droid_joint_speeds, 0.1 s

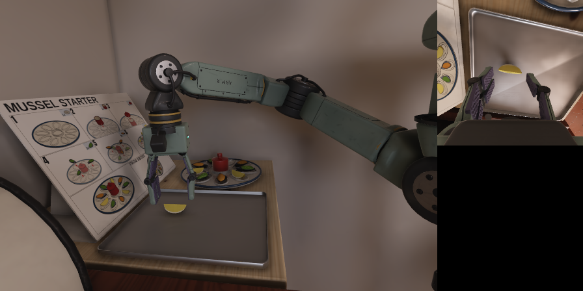R joints 56 110 -78 96 -69 99 -57, 719 -41 53, 0 0 -100, -98 -18 0, 64. Torso joints 582. Base. Camera 527 411 270, 18 -95 -24, -98 -18 -5

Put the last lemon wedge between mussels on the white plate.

[0.02, -0.06, -0.06, 0.08, -0.06, -0.07, 0.03, 0.47, 0.000, 0.000, 0.000, 0.00]
